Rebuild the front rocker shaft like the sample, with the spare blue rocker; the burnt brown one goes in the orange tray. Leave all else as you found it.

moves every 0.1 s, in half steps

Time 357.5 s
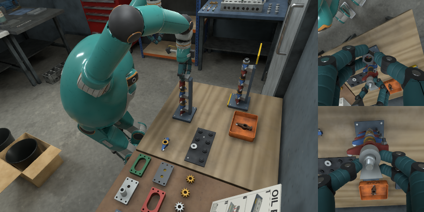C542 R516632440500600501544499590021t500481644i512519646m488519646e473546385 L488600476499600501582500557007t500512645i512488646m488487647e493552550

R501518501e504500507
R501512501e503502503
Re501500501
hold
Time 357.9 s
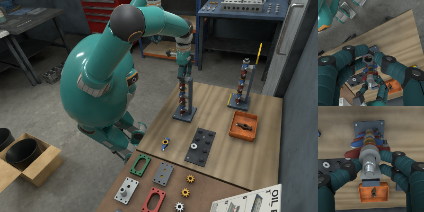C542 R516635440500600501544499590021t500481644i512519646m488519646e474546385 L488599476499600501582500557007t500512645i512488646m488487647e492552550

hold
Rt500517493i500485495m500485495
R501498501t500506498i500495498m500495498
Rt500499500i500501500m500501500
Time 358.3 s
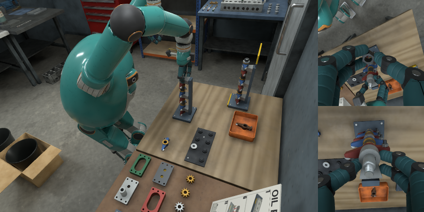C542 R516635440500600501544499590023t500480645i512519646m488519646e474546385 L488600476499600501582500557007t500512645i512488646m488487647e492552550

Rt500498500i500502500m500502500
Rt500498500i500503500m500503500
Rt500497500i500504500m500504500
Rt500495500i500506500m500505500
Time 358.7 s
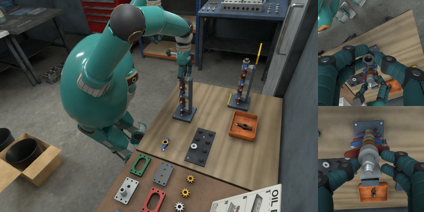C542 R516634440500600501544498590030t500476645i512523646m488523646e474546385 L488600476499600501582500557007t500512645i512488646m488487647e492552550

Rt500495500
R499486499
R499466499
R500440500m500501500e488498484
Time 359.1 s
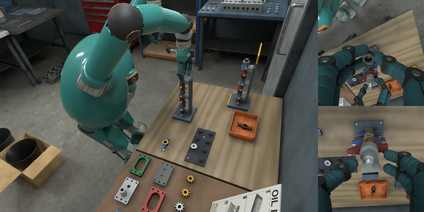C542 R516629440501600501544498590037t500472645i512527646m488526646e472546385 L488600476499600501582500557007t500512645i512488646m488487647e492552550

R499418499m500500501e491504476
R485430473500488500500t500504500i500496500m500496500e482510451
R462462437499472499500e474530414
R449488411499460499500t500504500i500496500m500495500e471556387
